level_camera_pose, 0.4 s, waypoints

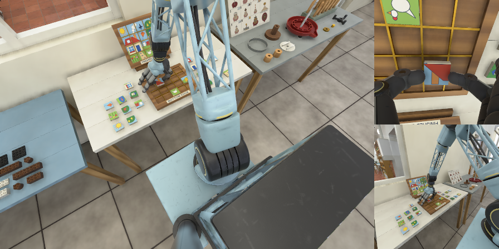R -173 756 693, -16 99 3, -84 -12 -52, 39, tips 0 -32 158, 30 113 167, 0 30 160, -30 112 167. Camera 804, 0 89 46, 100 0 0
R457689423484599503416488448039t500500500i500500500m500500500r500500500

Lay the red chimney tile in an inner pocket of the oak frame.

R457692424486599503416490447025t500502499i500499500m500496499
